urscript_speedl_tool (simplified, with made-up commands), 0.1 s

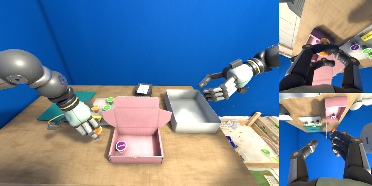R 261 250 371, -82 57 1, 0 1 -100, 42, tips 0 -31 145, 23 29 147, 0 29 147, -23 29 147. L -183 390 286, 29 96 5, -49 10 87, 41, tips 0 25 144, 23 18 116, 0 -35 148, -23 19 115. Base. Camera 556, 0 58 81, 100 0 0

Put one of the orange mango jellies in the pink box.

right: speedl(in_tool([0.003, -0.001, -0.002, 0.00, 0.00, 0.00]), a=5)
right: rq_move(170)
right: set_thumb([0.000, 0.000, 0.000])
right: set_index([0.000, 0.000, 0.000])
right: set_middle([0.000, 0.000, 0.000])
right: set_ring([0.000, 0.000, 0.000])
left: speedl(in_tool([-0.163, -0.117, 0.101, 0.00, -0.02, -0.06]), a=5)
left: rq_move(201)
left: set_thumb([0.000, 0.000, 0.000])
left: set_index([0.000, 0.000, 0.000])
left: set_middle([0.000, 0.000, 0.000])
left: set_ring([0.000, 0.000, 0.000])
set_base([0.000, 0.000, 0.00])
